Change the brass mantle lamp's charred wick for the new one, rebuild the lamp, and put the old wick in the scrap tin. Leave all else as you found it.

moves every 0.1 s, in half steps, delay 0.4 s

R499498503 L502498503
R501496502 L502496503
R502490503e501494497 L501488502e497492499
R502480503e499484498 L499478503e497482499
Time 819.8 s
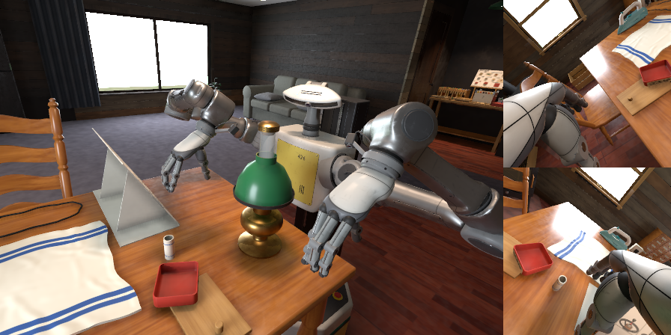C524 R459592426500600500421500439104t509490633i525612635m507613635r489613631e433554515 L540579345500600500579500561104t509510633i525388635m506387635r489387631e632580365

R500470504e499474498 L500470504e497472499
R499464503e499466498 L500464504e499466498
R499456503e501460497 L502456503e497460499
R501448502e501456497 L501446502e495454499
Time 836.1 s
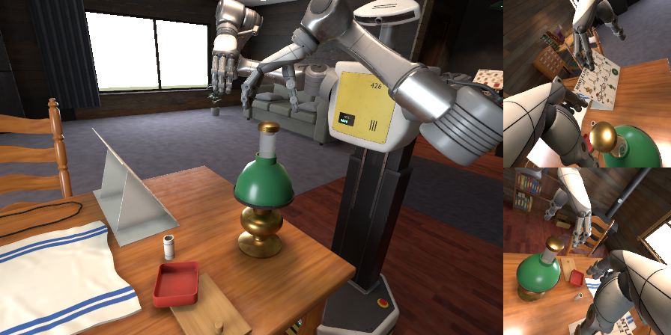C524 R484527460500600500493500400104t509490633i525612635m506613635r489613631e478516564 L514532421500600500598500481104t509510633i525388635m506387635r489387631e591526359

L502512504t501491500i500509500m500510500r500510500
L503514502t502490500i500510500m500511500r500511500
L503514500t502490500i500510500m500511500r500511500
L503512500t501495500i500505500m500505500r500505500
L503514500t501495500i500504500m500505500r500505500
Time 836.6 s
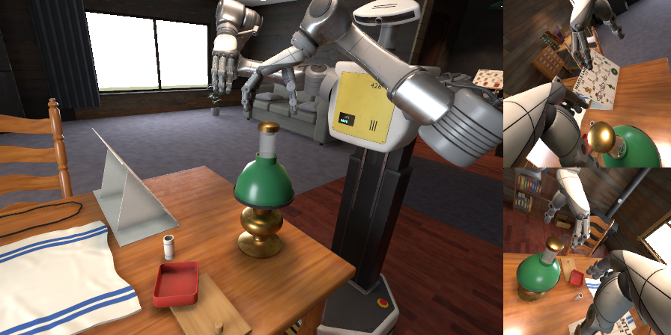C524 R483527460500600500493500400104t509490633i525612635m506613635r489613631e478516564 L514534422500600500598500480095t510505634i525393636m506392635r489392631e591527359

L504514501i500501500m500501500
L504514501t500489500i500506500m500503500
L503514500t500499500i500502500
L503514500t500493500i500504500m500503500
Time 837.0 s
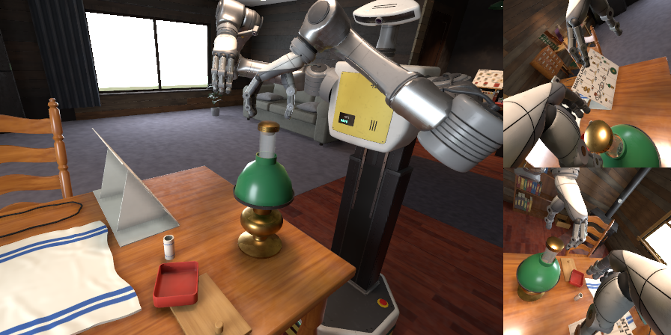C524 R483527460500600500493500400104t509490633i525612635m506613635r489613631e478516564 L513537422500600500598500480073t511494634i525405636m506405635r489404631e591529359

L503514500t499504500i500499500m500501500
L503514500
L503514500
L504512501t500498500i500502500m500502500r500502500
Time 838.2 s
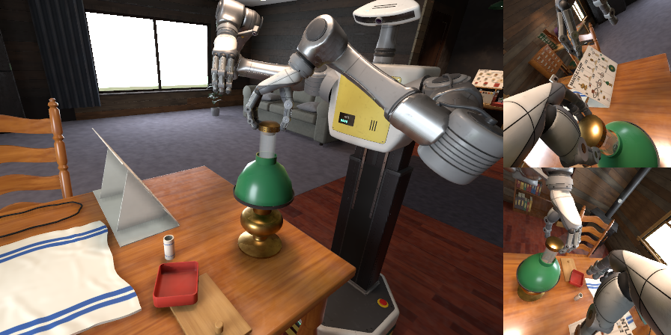C524 R483527460500600500493500400104t509490633i525612635m506613635r489613631e478516564 L514545422500600500598500480053t513484634i525415636m506415636r489416631e593535359

R513498489t501505501i500495501m500495500r500495500 L502444494500498500500t502475494r500503500
R521500478t501508500i500492500m500492500r500492500 L501432486t502475494
R534502460t501509500i500491500m500490500r500490500 L498442469500496500500t502475494
R546504444t502510500i500490500m500489500r500489500 L496468450t502475494
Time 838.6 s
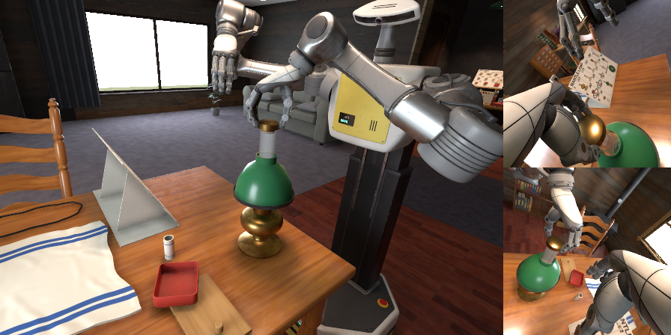C524 R483527460500600500493500400104t509490633i525612635m506613635r489613631e478516564 L513543422500600500598500480051t513481634i525415636m506414635r489418631e592534359

R555506428t500503500i500499500m500499500r500494500 L492506430500494500500t502475494
R563508420t500511501i500494501m500497500r500495500 L491536417499494502500t502475494
R566508417t500503500i500498500m500497500r500498500 L494560414499492502500t502475495
R567508418t500502500i500497500m500495500r500498500 L501572417500492503500t502475495
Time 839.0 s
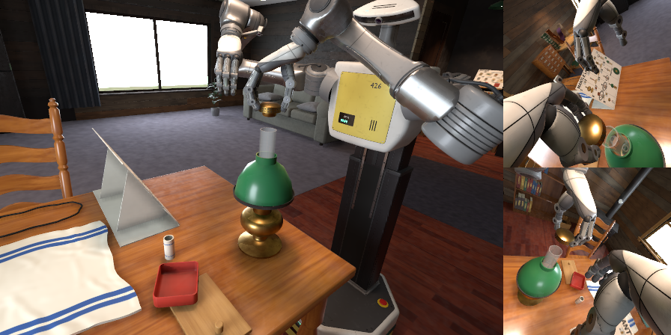C524 R488528455500600500493500400086t510500634i525601635m506603635r489603631e476516559 L513531418501600500598499482050t513481634i525415636m506414635r489421631e592526359

R565510421i500503499m500499500r500499500 L518580424500490500500t502474495
R561516426t500510500i500496500m500497500 L535584434500490500500t502474494
R551528440497498500500t500500499i500500499m500499500 L554584450499490502500t502474494
R535538459t500501500i500498500m500499500 L569582463499490502500t502474494
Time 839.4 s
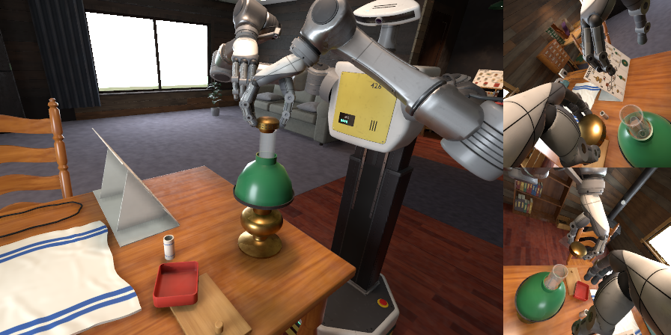C524 R500530438500600501493501400073t512508634i525596636m506597635r489597631e474517541 L511540401500600500599500487050t513481634i525415635m506414635r489421631e599530355

R520538480497500500500t499495500 L575582478498490499500t502474494
R509530494 L576584491500490497500t502474494
R503518502 L563590501500490500500t502474494
L550600506500490500500t502474494
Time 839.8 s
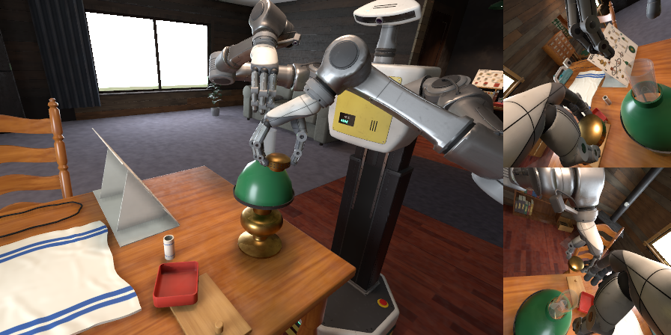C524 R512535424500600501493501400069t512511634i525595635m506595635r489596631e474518522 L519558388499600500600501494050t513481634i525415635m506414635r489421631e615542351

L536608509501490498500t502474494
L525612510501490498500t502474494
L515614513498490499500t502474494
L509614514498492499500t502474494
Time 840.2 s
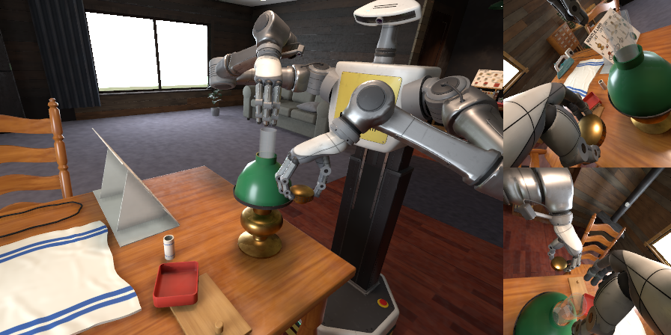C524 R514540422500600500493500400072t511507634i525595635m506595635r489596631e474522519 L533576386499600500600501501050t513481634i525415635m506414635r489421631e633553350

L504612518500492500500t502474494
R500498503 L500612517499492502500t502474494
L495606516499494502500t502474494
L494596515499496502500t502474495
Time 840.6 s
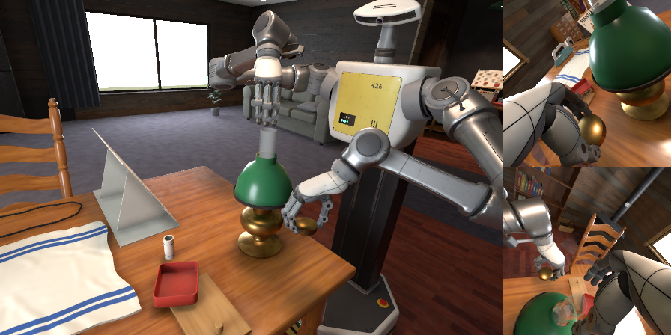C524 R514540422500600500493500400072t511507634i525595635m506595635r489596631e474523519 L538600387500600500600500508050t513481634i525415635m506414635r489421631e642568355

L495578514500496500500t502474495
L497562510t502474494
L498542506499498502500t502474494
L499526504t502474494
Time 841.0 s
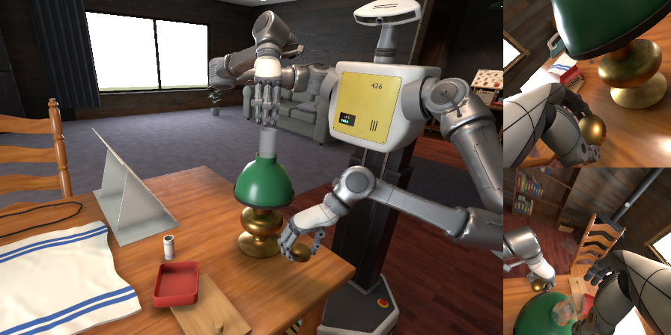C524 R513540422500600500493500400072t511507634i525595635m506595635r489596631e474523519 L537623390500600500599500513050t513481634i525415635m506414635r489421631e646583364

L499512502t502474494
Lt502474494
Lt502474494
Lt502474494
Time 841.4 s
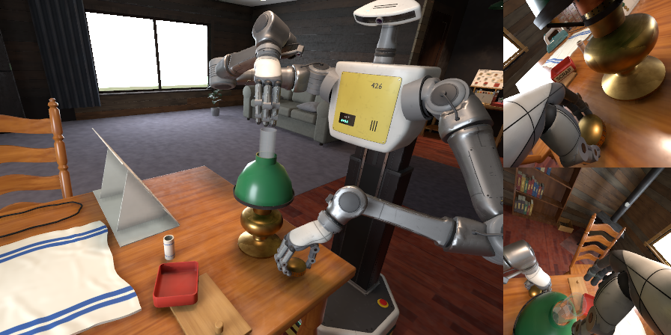C524 R513540422500600500493500400072t511507634i525595635m506595635r489596631e474523519 L537635392500600500599500515050t513481634i525415635m506414635r489421631e647590370

R500500503t500501500i500498500m500498500r500498500 Lt501480496i498512498m500507498
R500512503t500500499i500499500m500499500r500496500 Lt500493500i499504500m500503500
R499526502t500508500i500496500m500498500 Lt500501500i500499500m500499500
R499542502t500501500i500499500r500499500 Lr500499500
R500554503t500503500i500499500r500499500 Li500499500m500499500r500498500
R503562502t500499500i500499500m500498500 Lt500500499i500499500m500499500
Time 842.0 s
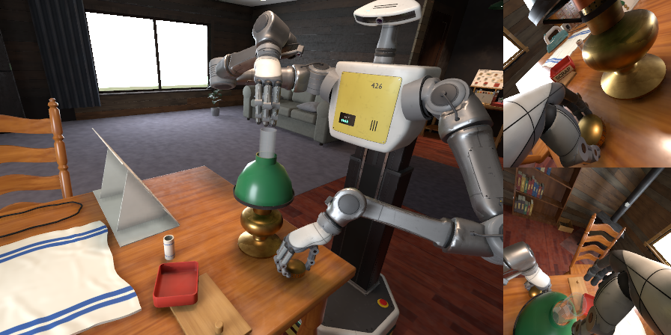C524 R513540422500600500493500400071t511507634i525595635m506595635r489595631e474523519 L536636392500600500599500515050t513482634i525415635m506414635r489421631e647591371

R503564502i500499500 L502498501t500502500i500497500m500497500r500496500
R502564501 Lt499507500i500494500m500494500r500492500
R500558503 Li500495500m500495500r500490500
R500546503 Lt499504500i500498500m500498500
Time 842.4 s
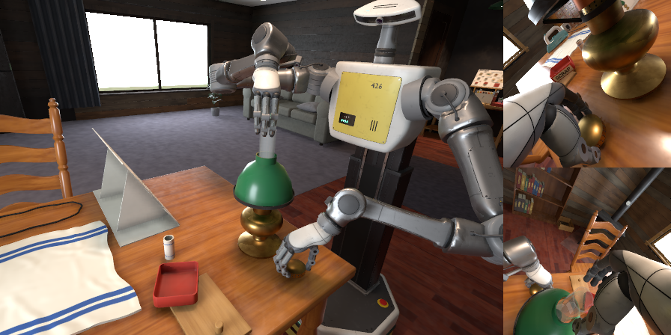C524 R513548422500600500493500400066t512511634i525592635m506593635r489592631e474528521 L536636392500600500599500515054t513484634i525414636m506413636r489420631e647591371

R500532503t500501500i500498500m500498500r500498500 Lt500501500i500501500m500501500
R502516501t501505500i500495500m500495500r500495500 Lt500499500
R502504501t501508500i500492500m500492500r500492500
Rt502510500i500490500m500490500r500490500
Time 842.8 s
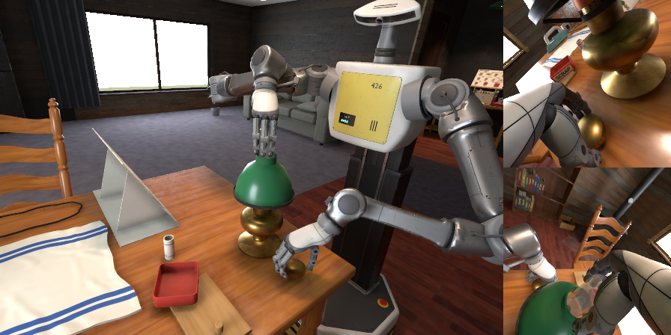C524 R513560422500600500493500400065t512511634i525591635m506592635r489592631e475538523 L536636392500600500599500515063t512488634i525409636m506408636r489414631e647591371

Rt500503500i500498500m500499500r500495500
Rt501513498i500494499m500498499
Rt502525495i499489498m500495498
Rt502528494i499485497m500492498
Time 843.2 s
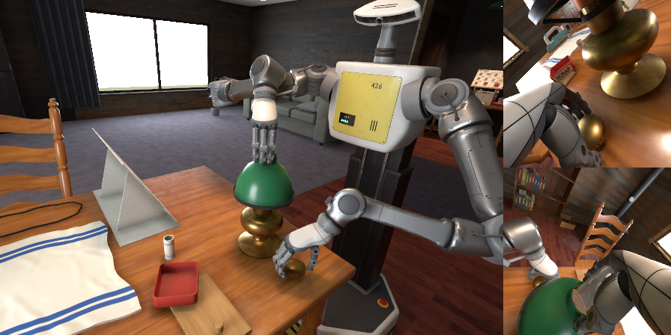C524 R513566422500600500493500400055t513515634i525587635m506587635r489587631e475541523 L536636392500600500599500515065t512490634i525409636m506408636r489409631e647591371

R502496501t502528494i498482497m500489498 L502496501t500502500i499498500m500499500r500498500
R502482501t502528494i498481497r500497500 L502482501t499504500i499496500m500496500r500496500
R503464502t502528494 L502464501t500498500i500502500m500502500r500502500
R502442504t502528494 L504446498i500501500m500502500r500505500
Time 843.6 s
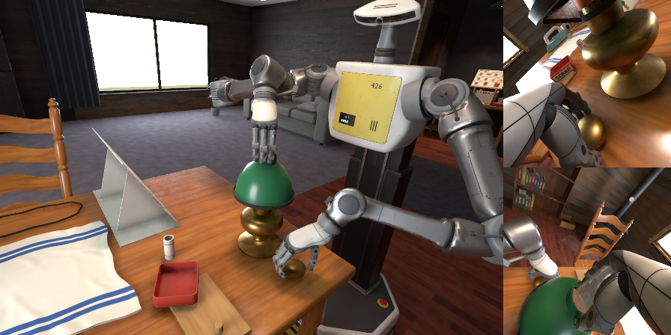C524 R513566422500600500493500400051t513519634i525585635m506586635r489582631e475541523 L536636392500600500599500515064t512489634i525409636m506408636r489409631e647591371

R502424504t502529493 L506430492500502500500t501487499i500507499m500505499
R502410501t502529493 L508412486500506500500t500499500i500501500m500502500r500501500
R503406500t502529493 L507396480501508498500t500499500i500501500m500501500r500501500
R502404501t502528494 L500388480501508498500t499503500i500501500m500501500
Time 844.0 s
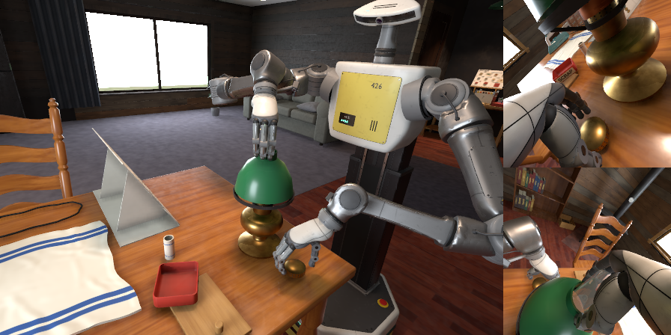C524 R513562422500600500493500400050t513518634i525584635m506585635r489579631e475539523 L537631392500600500599500515066t512490634i525408636m506408636r489408631e646590370

R500404503t502528494 L489384482498508499500t500501500
R500406503t502528494 L474386488498510499500i500501500
R500406503t502529493 L458390494501512498500
R502406504t502529493 L441400499501512498500
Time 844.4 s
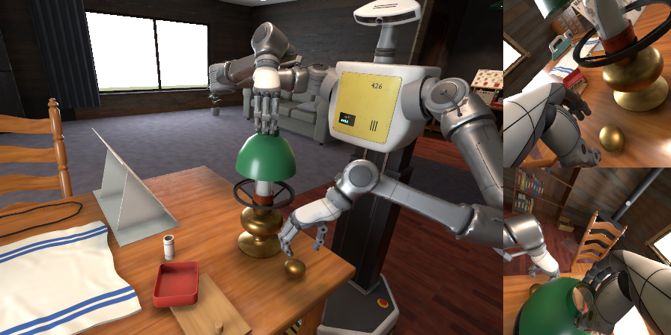C524 R513547422500600500493500400050t513519634i525585635m506585635r489579631e474527520 L538616389499600500599501512059t513485634i525411635m506411635r489411631e646581363

R498408506t502529493 L429406505500512500500
R490422517t502528493 L425410518500512500500
R478440534500502500500t502528493 L430410528500512500500
R463464557t502528493 L441410544499512502500
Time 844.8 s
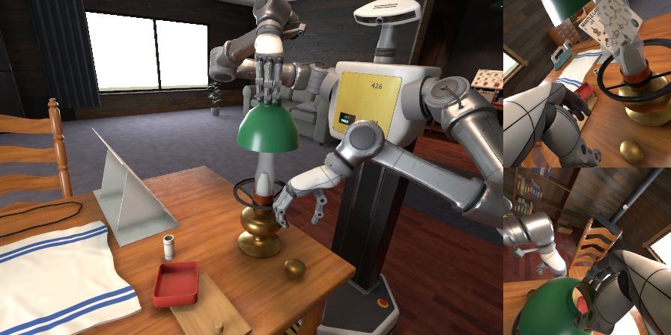C524 R513527422500600500493500400050t513518634i525584635m506585635r489579631e475514518 L533593386500600500600500505058t513486634i525412635m506412635r489412631e637566355

R446482577500504500500t502528493 L454408556499512502500
R438498589500504500500t502528493 L472408569499512502500
R436506592500504500500t502528493 L488410578502512501500
R439508587500504500500t502528493 L502416583502510501500
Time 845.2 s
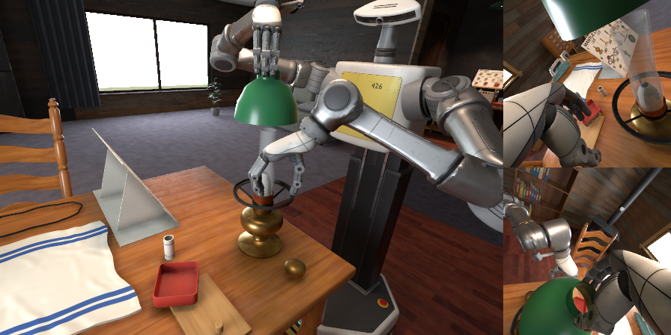C524 R510511426500600500493500400050t513519634i525585636m506585636r489579631e476505519 L516572389501600500600499495058t513486634i525412635m506412635r489412631e618555353

R443508582500504500500t501528493 L512422583500510500500
R453518567502504501500t501528493e510512579 L515434578500508500500
R464534553503504500500t501528493 L515446568500506500500
R475560538503504500500t501528493 L512468551
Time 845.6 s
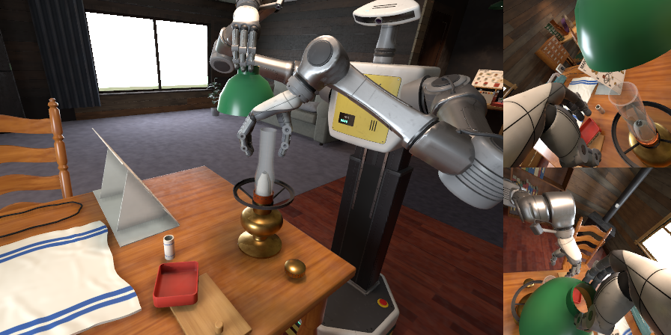C524 R496511444500600499490499401050t513519634i525585636m506585636r489579631e475507537 L511553403500600500599500486058t513486634i525412635m506412635r489412631e603544355

R482584529502504501500t501528493 L508488533
R486598519502506501500t501528493 L505498516
R491604516500506500500t501528493 L505498504502502501500
R493608512500506500500t501528493
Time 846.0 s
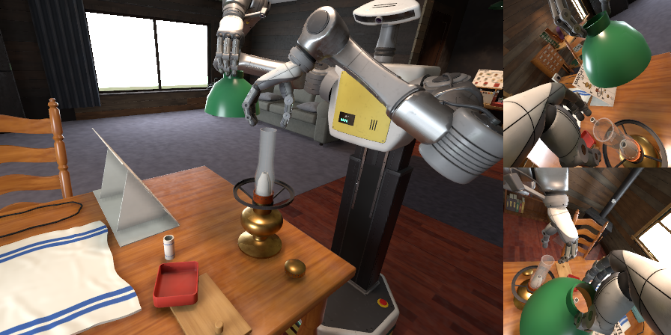C524 R487517457500600499487499401050t513519634i525585636m506585636r489579631e476510555 L513541419500600499598500481058t513486634i525412635m506412635r489412631e593534359

R497608510500506500500t501528493
R499608509t501528493
R500608507500504500500t501528493 L503500500
R499610504502506501500t501528493
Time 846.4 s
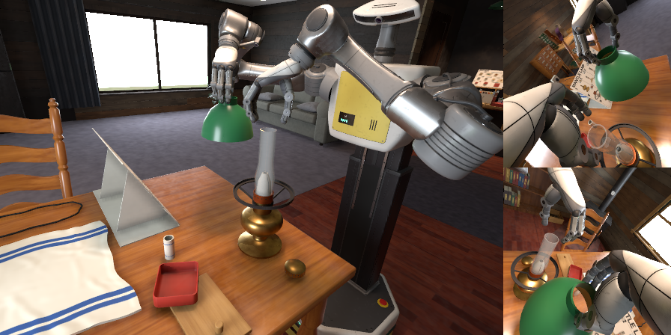C524 R483538461500600500483500401050t513519634i525585636m506585636r489579631e478520566 L513540422500600500598500480058t513486634i525412635m506412635r489412631e591533360

R500608503502506501500t501528493
R500608503500504500500t501528493
R500608503499504502500t501528493
R500610503499504502500t501528493
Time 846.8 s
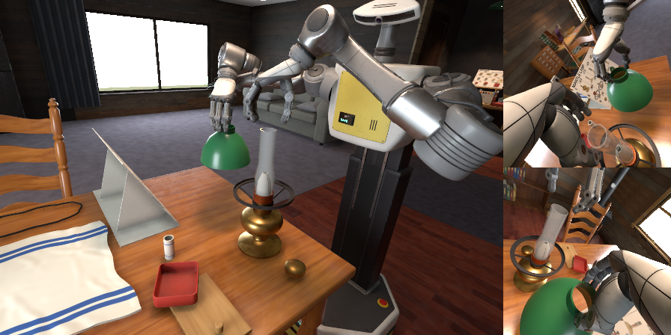C524 R482561463500600500480500402050t513519634i525585636m506585636r489579631e481532573 L513540422500600500598500480058t513486634i525412635m506412635r489412631e591533360

R502608501499504502500t501528493
R502596501500504500500t501528493
R503584500502504501500t501528493
R503572500t501528493
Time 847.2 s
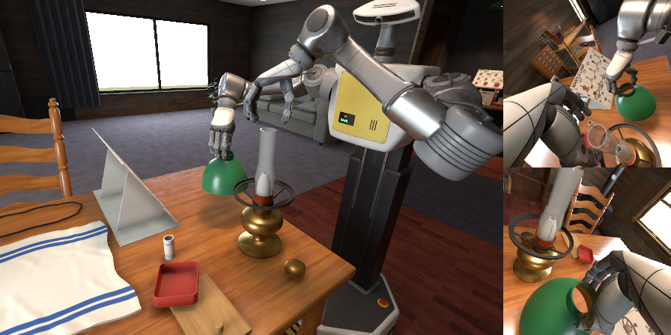C524 R481581463500600500477500403050t513519634i525585636m506585636r489579631e484546575 L513540422500600500598500480058t513486634i525412635m506412635r489412631e591534360

R503562500t501528493
R503542500t501528493
R503526500t501528493
R503510500t501528493
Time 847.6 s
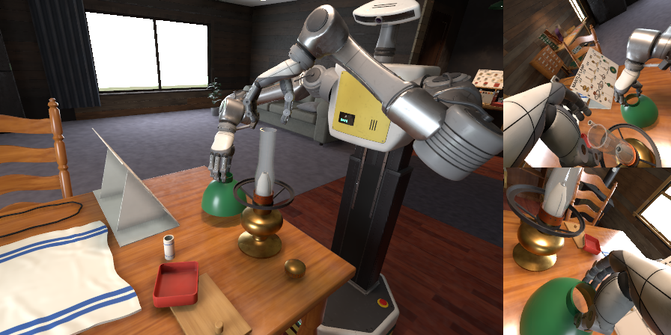C524 R481604464500600501474501403050t513519634i525585636m506585636r489579631e489559576 L513540422500600500598500480058t513486634i525412635m506412635r489412631e591534360

Rt501528493
Rt501528493
Rt501528493
R503500500500500500500t500521496i498486498m501492498 L503500500t500498500i500502500m500501500r500502500
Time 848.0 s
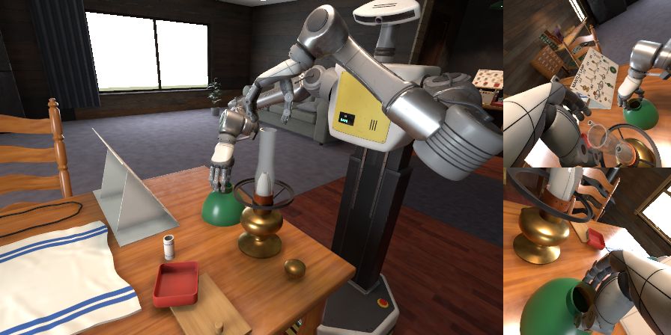C524 R481613464500600500474500403050t513519634i525584636m506585635r489579631e491565576 L513540422500600500598500480058t513486634i525412635m506412635r489412631e591533360

Rt500507499i499495499m500497499 L503510500t500499500i500501500m500500501r500503500
R503500500500502500500t500499500i500501500m500501500 L503524500t500492500i500504500m500502500
Rr500501500 L503542500t500499500i500501500
R502500501500500500500i500501500m500501500r500502500 L504550501t500498500i500502500
Rt500499500m500501500 L504544501t500501500m500502500
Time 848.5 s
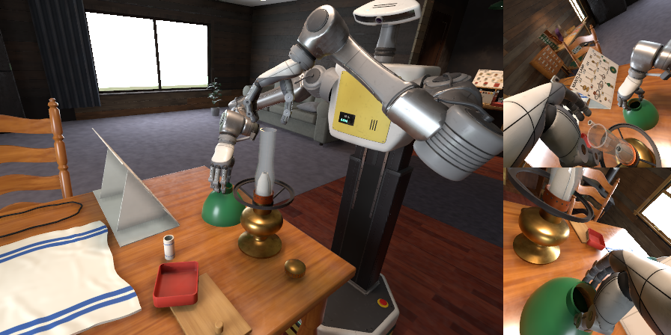C524 R481613464500600500474500403050t513518634i525585636m506585635r489579631e492566576 L513541422500600500598500480057t513486634i525413635m506412635r489413631e591534360

Rt500498500i500503500m500503500r500504500 L503532500t500499500i500502500r500502500
Rt499492500i500506500m500506500r500509500 L503516500t501496500i500505500m500505500r500505500
R503496500t499494500i500506500r500510500 Lt501492500i500508500m500507500r500508500
Rt499497500i500503500m500502500 Lt502490500i500510500m500510500r500510500
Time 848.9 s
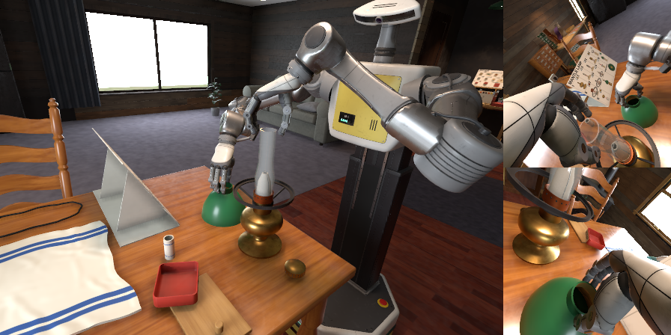C524 R481613464500600500473500404054t513516634i525587635m506587635r489580631e492566576 L513548422500600500598500480052t513483634i525415635m506414635r489415631e592539360

Ri500499500m500499500 Lt501492500i500505500m500505500r500505500
R503498500 Lt500501500i500501500m501500500r500505500
L503496500t501490498i499506499m500502499
L503484500t502479495i499512497m500506498
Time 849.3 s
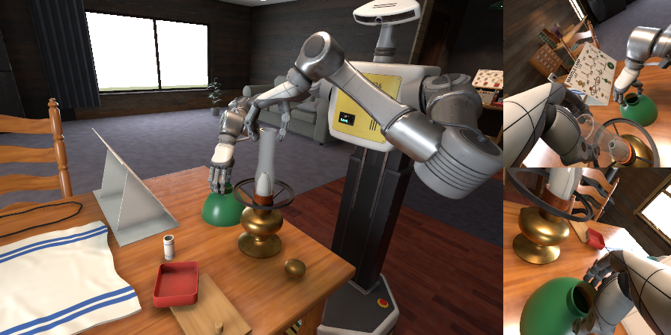C524 R481613464500600500473500404066t512510634i525593635m506592635r489590631e492566577 L513553422500600500598500480040t514477634i525421635m506420635r489421631e594542360

R503496500t500498500i500502500m500502500r500502500 L503468500t503471491i499517495m499508497
R503482500t499496500i500504500m500504500r500505500 L504450501t502473492
R503464500t500502500i500498500m500498500r500498500 L504438501t502472492i498519495m500510497r500502500
R505444494500498500500t501505500i499495500m500495500r500495500 L503434500t502473492
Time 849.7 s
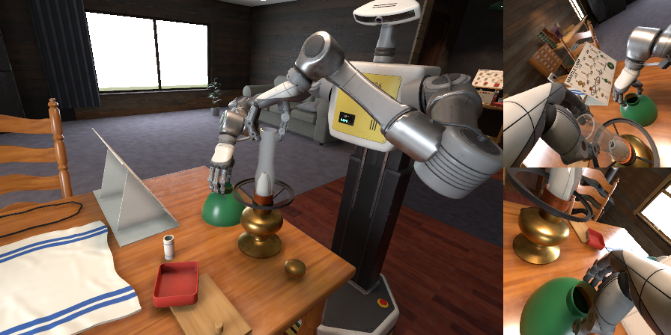C524 R481613464500600500473500404065t512510634i525591635m506591635r489591631e492566577 L513552422500600500598500480039t514477634i525422636m507422635r489427631e594542360

R509430481t501505500r500495500 L503432500t502473492
R511422458500496500500t501505500i500495500m500496500r500496500 L502434497t502473492
R515420435500492500500t500506500 L501434491500498500500t502472492
R520424418500490500500t500499500i500499500r500499500 L500448476t502472492
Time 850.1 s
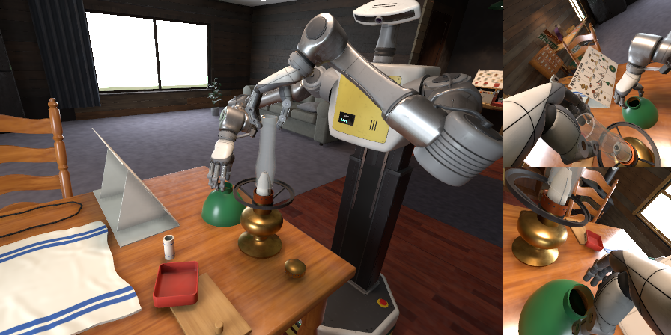C524 R481609464500600500474500404066t512510634i525592636m506592636r489592631e491564577 L513542422500600500598500480036t514474634i526423635m507422635r489429631e592536360

R526430410500490500500t500502500i500498500m500499500r500499500 L499466457500498500500t502472491
R536434410500490500500t500499500i500499500 L494494434500496500500t503472491
R547434415500490500500i500499500 L492514415500494500500t503472491
R560434428500490500500i500501500 L491528404500494500500t502473491
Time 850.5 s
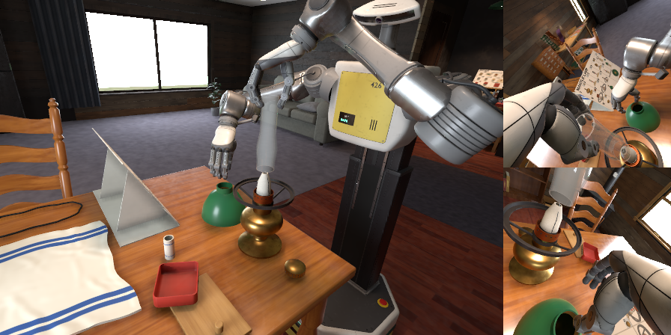C524 R483593454500600500478500403054t513516634i525586636m506587636r489587631e485558568 L513529421500600500598500481036t514475634i526423635m507423635r489430631e589526360

R570436437500490500500 L490534401499494502500t502473492
R579440446499490502500 L490534411499494502500t502473492
R580450454500492500500 L492536423499494502500t502473492
R570470465500494500500 L494554441500492500500t503473492
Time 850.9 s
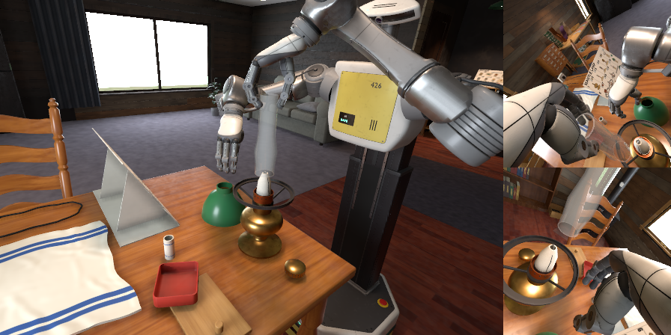C524 R491580436500600500485500401054t513516634i525585636m506586636r489586631e478554547 L511529406501600500599499484035t515474634i526423636m507423635r489430631e594525357

R557492472500496500500 L495576456500492500500t503473492
R536512484498496499500 L497594470499492502500t503473492
R519522494 L498602479499492502500t503473492
L499606487497492500500t503473492
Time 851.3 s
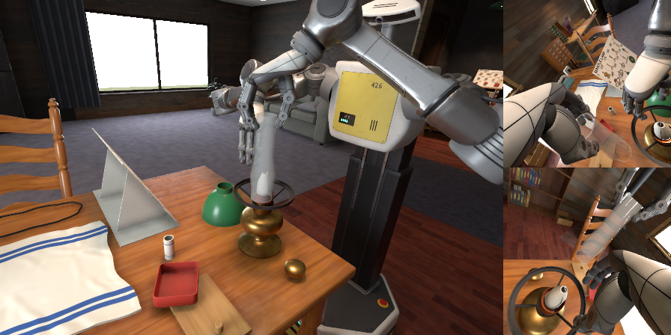C524 R507569425500600500491500400054t513515634i525586636m506586636r489586631e477550529 L509537388500600500599500488036t514474634i526423636m507423635r489430631e602531354

R503506502 L500606493498494499500t503473492
L501608496500494500500t503473492
L502606497499494502500t503473492
L503598500499494502500t503473492
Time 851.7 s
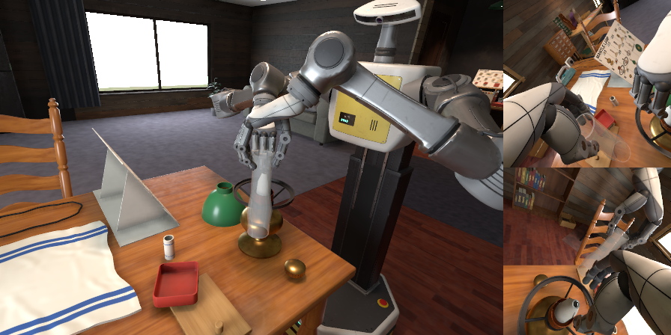C524 R513571422500600500493500400054t513515634i525586636m506586636r489586631e478551522 L508557381500600500600500494036t514474634i526423636m507423635r489430631e608543353

L503586500t503473492
R500498503 L502570501500498500500t503473492
L502556501500498500500t503473492
L500538503t503473492
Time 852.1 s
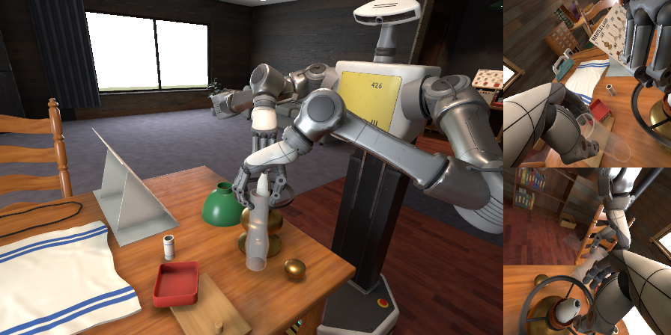C524 R513572422500600500493500400054t513515634i525586636m506586636r489586631e478552522 L508580380500600500600500498036t514474634i526423636m507423635r489430631e613556355

L502524501t503473492
L503510502t503473492
Lt503473492
Lt503473492
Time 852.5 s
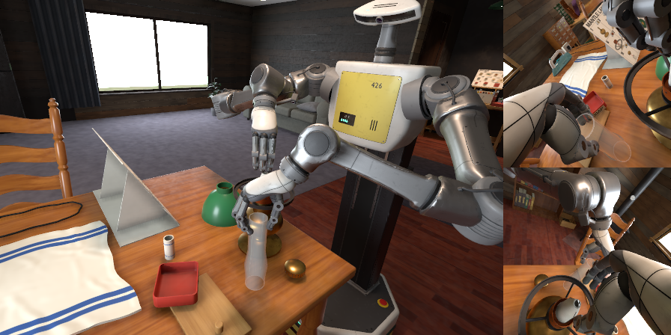C524 R513572422500600500493500400054t513515634i525586636m506586636r489586631e478552522 L508594379500600500600500500036t514474634i526423636m507423635r489430631e616565358

Lt503473492
R502500501t500502500i500498500m500498500r500498500 L500500503t502479495i498514497m500507499
R500510503t500501500i500499500m500499500r500497500 Lt501493498i499505499m500502499
R500522503t500506499i500496499m500498499r500497500 Lt500501500i500499500m500499500
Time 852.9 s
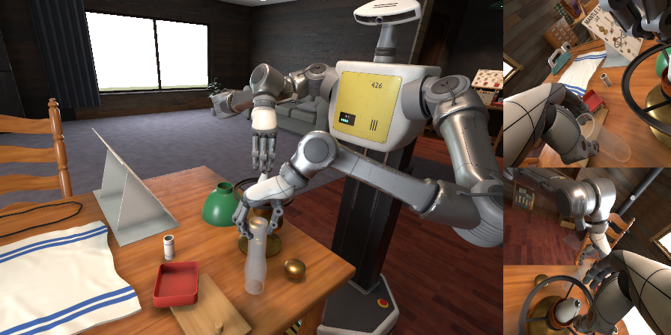C524 R513572422500600500493500400054t513515634i525586636m506586636r489586631e478552522 L508597380500600500600500500036t514474634i526423636m507423635r489430631e617567359

R500536503t500501500i500499500m500498500r500499500 Lr500499500
R502548504t500502500i500499500m500499500r500499500 Li500499500m500499500r500498500
R502554504t500507500i500496500m500497500 Lt500500499i500499500m500499500r500498500
R502552501t500501500i500499500m500499500 Lt500502500i500497500m500497500r500496500
R502540501 L502498501t499507500i500494500m500494500r500492500
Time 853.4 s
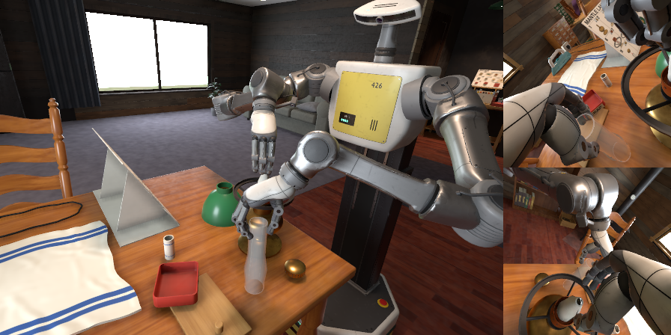C524 R513575422500600500493500400049t513519634i525583635m506584635r489584631e479554523 L508597380500600500600500500039t514477634i525422636m507422635r489430631e617567359

R502528501t500500501i500499500m500499500r500498500 Li500495500r500489500
R502512501t501505500i500495500m500495500r500495500 Lt499503500i500498500m500498500r500491500
Rt501509500i500491500m500492500r500491500
Rt501505500i500490500m500490500r500490500
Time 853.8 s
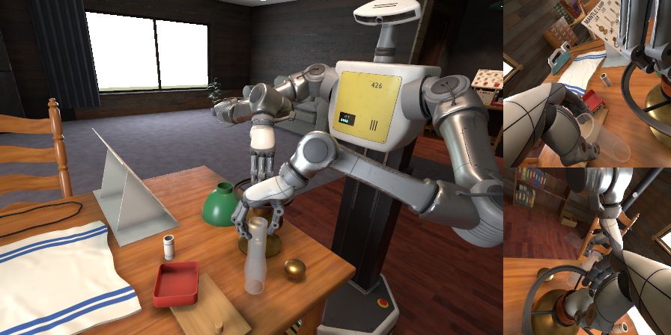C524 R513586422500600500493500400044t514522634i525581635m506582635r489583631e481561525 L508597380500600500600500500043t514478634i525419636m507419635r489426631e617567359

Rt501504500i500495500m500495500r500495500
Rt500504499i500499500m500500499r500496500 Li499500500
R500496503t501512497i499497499m500500499 L502496501t500501500i499499500m500499500r500498500
R500484503t502518496i499493498m500497499 L502484501t499504500i500496500m500496500r500496500
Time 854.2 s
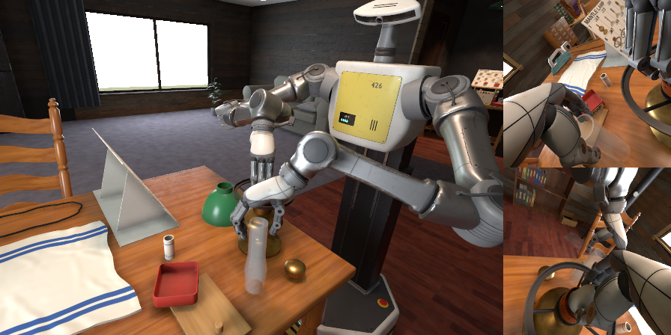C524 R513589422500600500493500400036t514525634i525577635m506577635r489578631e482563526 L508597380500600500600500500051t513483634i525416636m507416635r489416631e617567359

R502468501t501517495i499490497m500495498 L500470503
R502450501t501517496i499488497m500493498r500499500 L500456503
R500438503t501516496 L502450504t500497500i500503500m500502500r500502500
R498438506t501516496 L503450512t501494500i500505500m500505500r500505500
